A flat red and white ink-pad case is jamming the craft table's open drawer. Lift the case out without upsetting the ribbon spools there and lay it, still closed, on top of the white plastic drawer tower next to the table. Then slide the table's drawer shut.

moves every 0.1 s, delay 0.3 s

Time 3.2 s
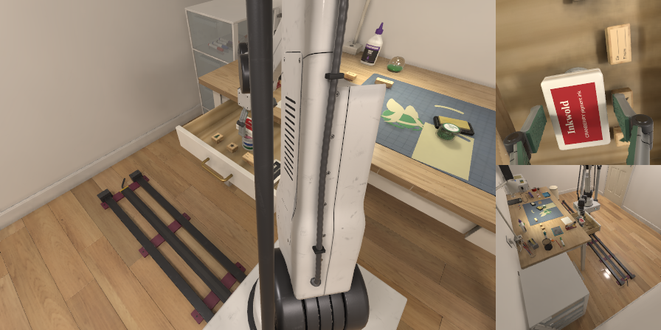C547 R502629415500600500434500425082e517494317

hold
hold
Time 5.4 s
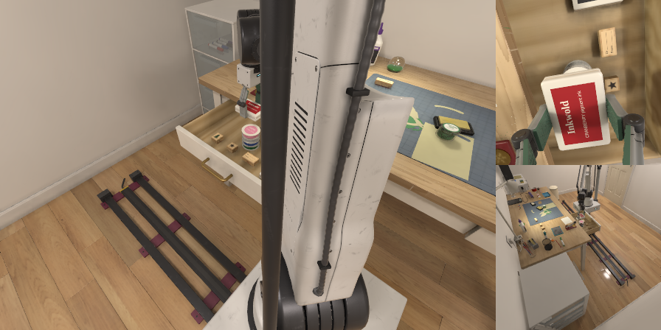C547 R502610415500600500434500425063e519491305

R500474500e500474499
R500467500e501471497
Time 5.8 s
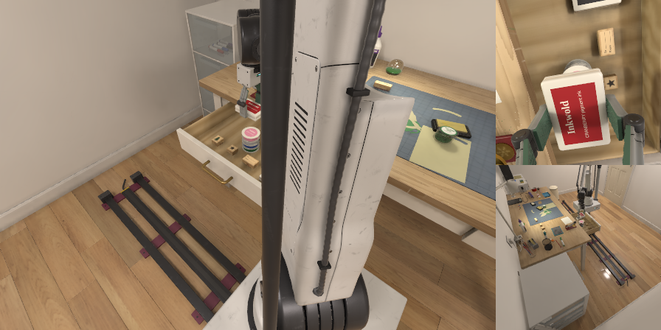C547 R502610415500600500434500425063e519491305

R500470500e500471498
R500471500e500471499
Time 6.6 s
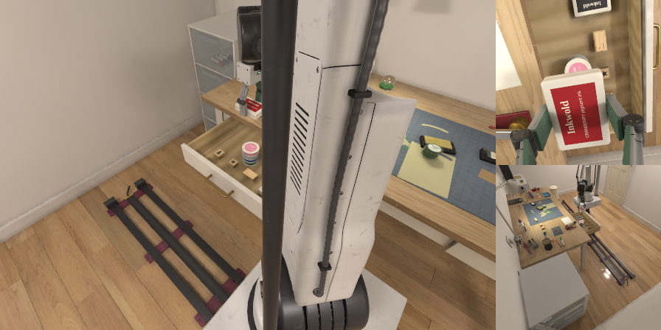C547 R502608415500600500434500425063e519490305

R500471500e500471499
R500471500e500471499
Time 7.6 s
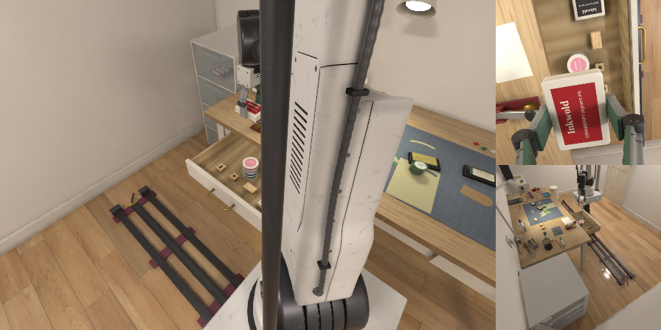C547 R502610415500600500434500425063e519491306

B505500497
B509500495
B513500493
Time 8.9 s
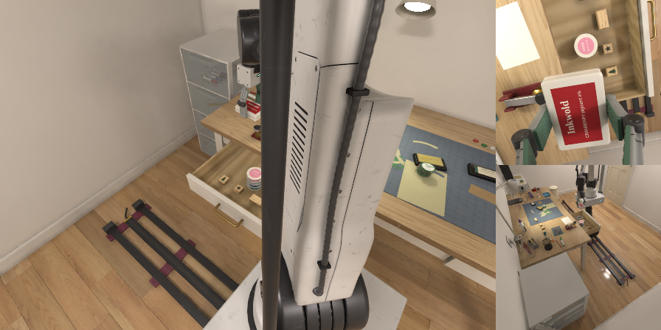C547 R502610415500600500434499425063e518491307

B556508470
B558509468
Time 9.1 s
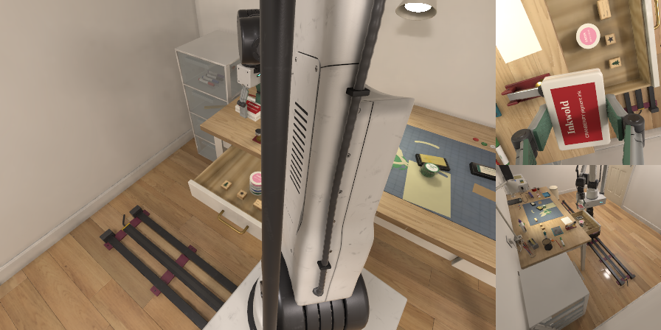C547 R502610415500600500434499425063e517491307

B561512467
B564514466
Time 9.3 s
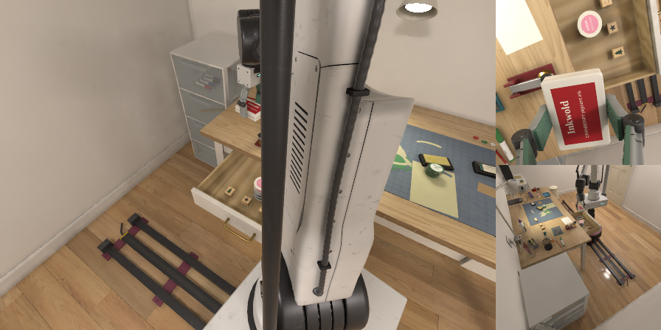C547 R502610415500600500434499425063e517491307

B566516465
B567518464
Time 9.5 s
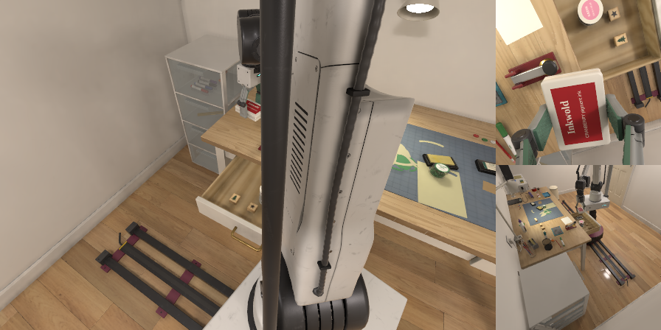C547 R502610415500600499434499425063e516491307

B569520463
B570523462
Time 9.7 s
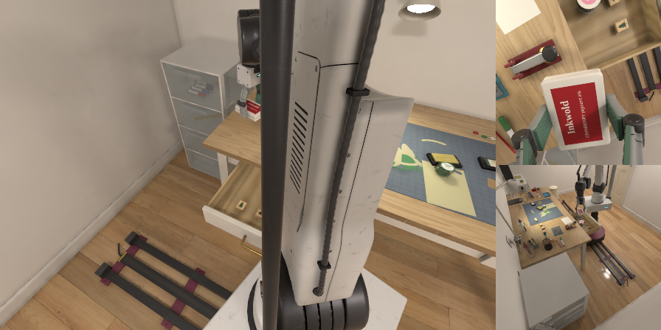C547 R502610415500600500434500425063e516491307

B571526461
B571527461
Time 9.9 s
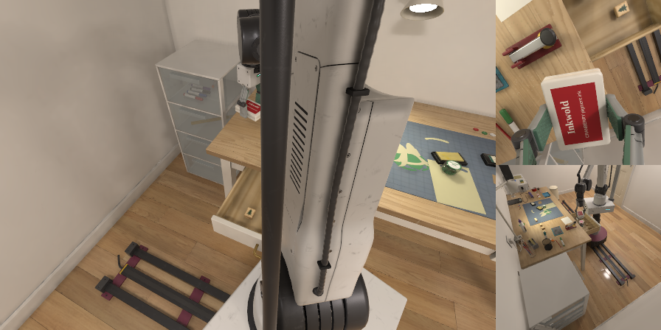C547 R502610415500600500434499425063e516491307

B570529461
B569532460
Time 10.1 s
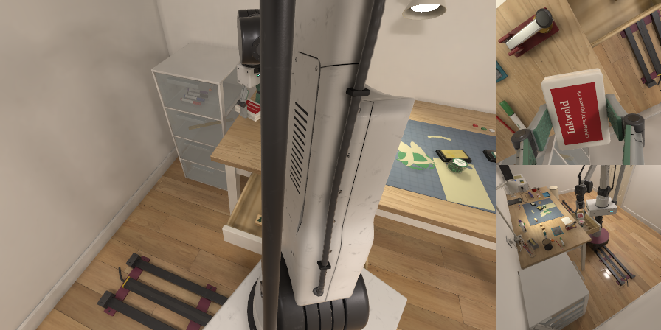C547 R502610415500600499434499425063e516491307

B569535460
B568536461
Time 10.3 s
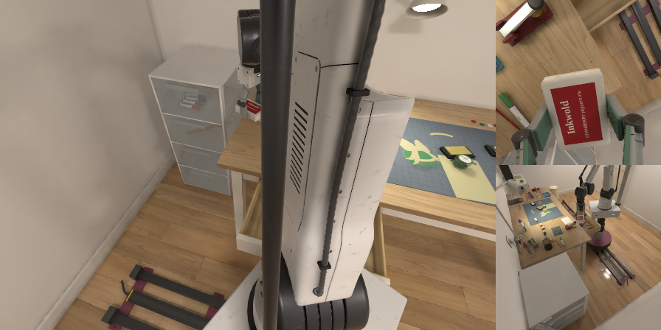C547 R502610415500600500434499425063e516491306

B566537461
B563539462
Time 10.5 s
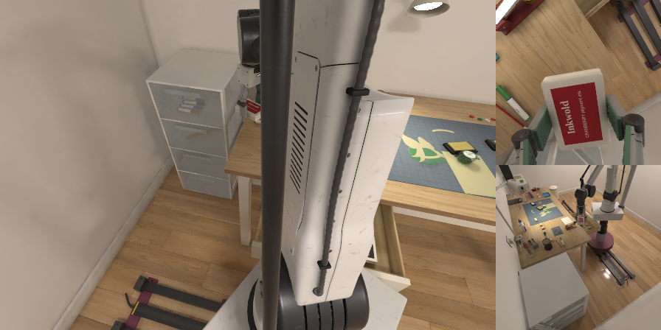C547 R502610415500600500434499425063e515491307

B561540462
B559541463
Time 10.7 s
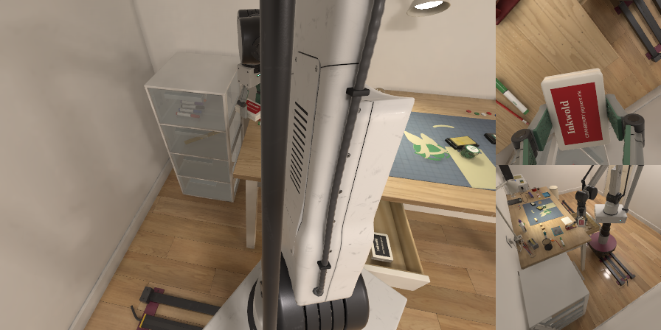C547 R502610415500600500434499425063e516491306

B556541464
B553541465
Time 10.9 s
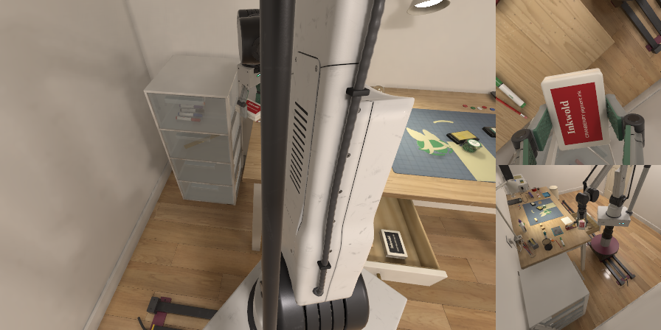C547 R502610415500600500434499425063e516491306

B550541466
B546540467
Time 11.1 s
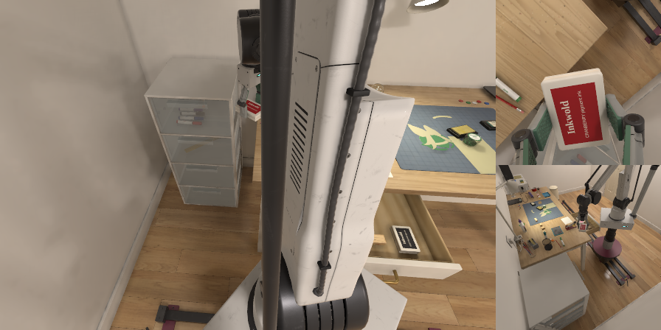C547 R502610415500600499434499425063e516491306

B543540468
B540538470
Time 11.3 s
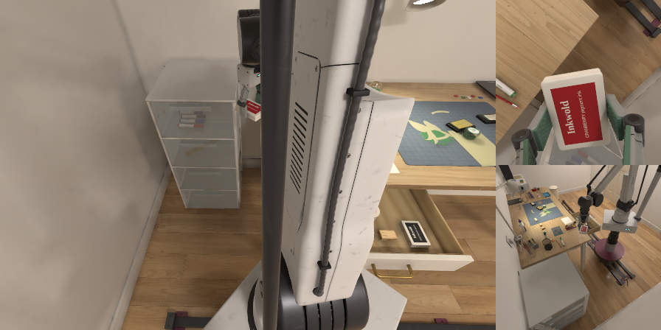C547 R502610415500600500434499425063e516491305

B537537472
B533535474
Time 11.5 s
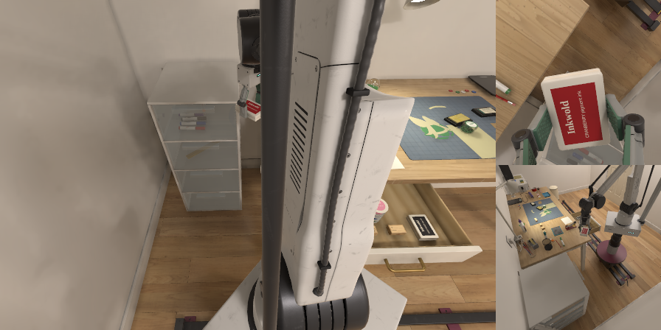C547 R502610415500600500434500425063e517491305

B530533475
B527531477
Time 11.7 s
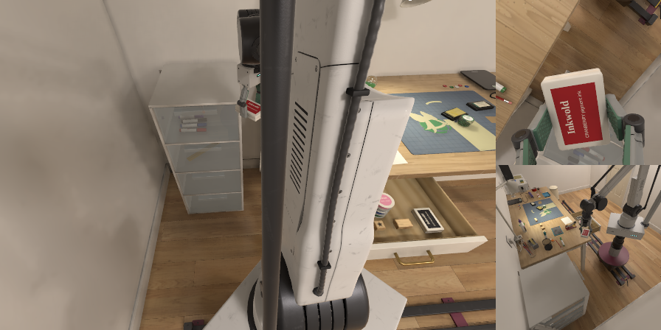C547 R502610415500600500434500425063e517491305

B524528479
B521525482
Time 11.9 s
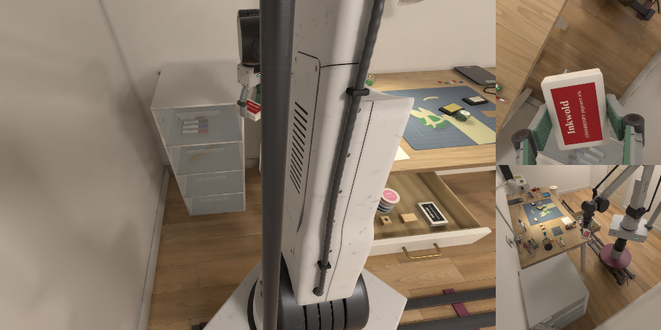C547 R502610415500600500434500425063e517491305

B518523484
B515520486
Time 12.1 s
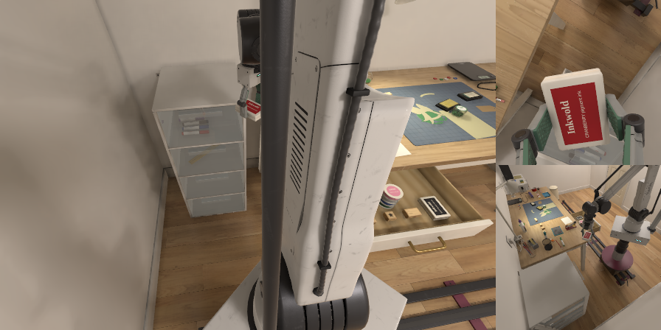C547 R502610415500600500434499425063e518491305

B513517488
B510513490
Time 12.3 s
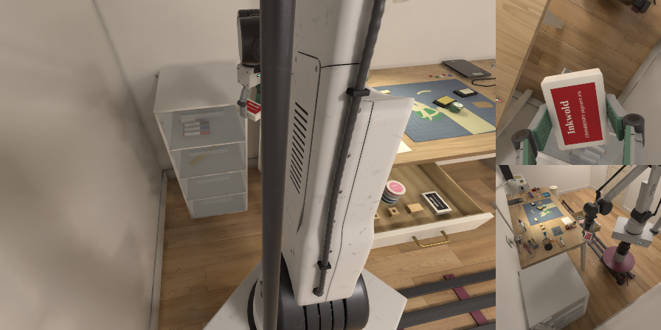C547 R502610415500600500434499425063e518491305

B507510492
B505507495
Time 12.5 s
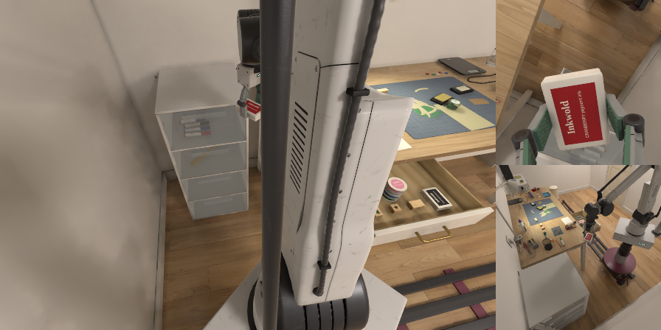C547 R502610415500600500434500425063e518491305

hold
hold
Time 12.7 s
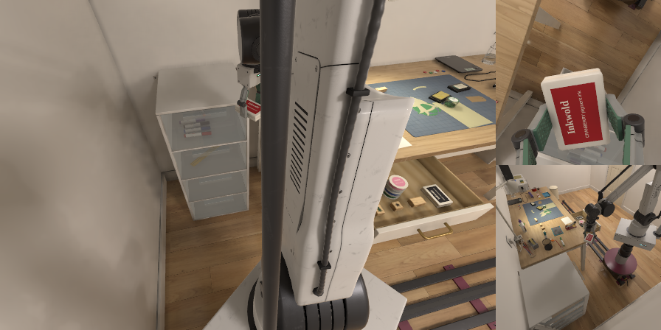C547 R502610415500600500434500425063e519491305

hold
R496501506500502500500
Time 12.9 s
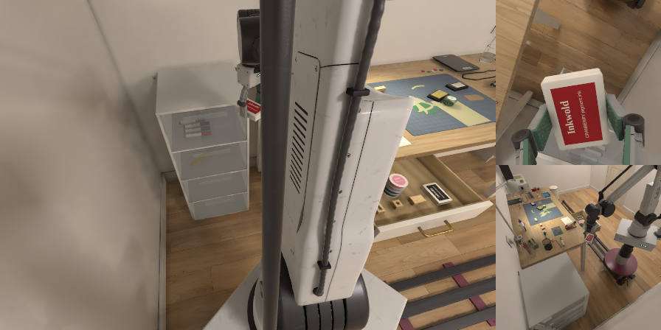C547 R502610415500600500434500425063e519491305

R491502512500504500500
R483504524500508500500
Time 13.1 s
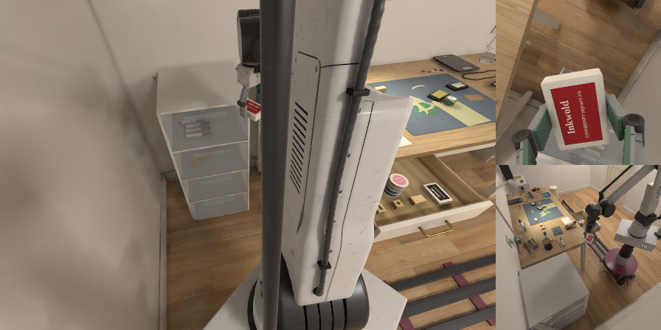C547 R502610415500600500434500425063e519491306

R475506534500512500500
R468508545500516500500
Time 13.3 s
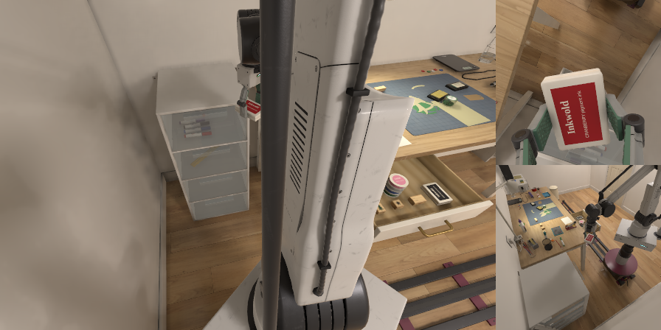C547 R501610416500600500433500426063e519491307

R463509552500519500500
R460510556501520500500
